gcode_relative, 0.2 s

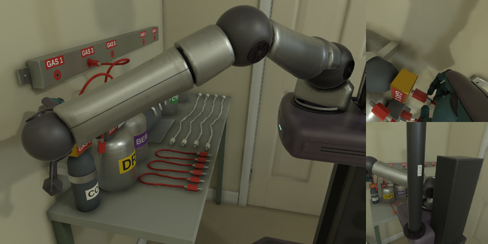R 632 253 242, -7 -96 -28, 100 -7 0, 11, tips 17 28 106, 18 66 107, 6 43 75, -10 40 66, -21 39 60. Base. Camera 239 761 508, 23 -88 -41, -97 -26 0

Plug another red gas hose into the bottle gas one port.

G91 G1 X0.1 Y0.1 Z1.0 A0.0 B0.0 C0.0 S11.2
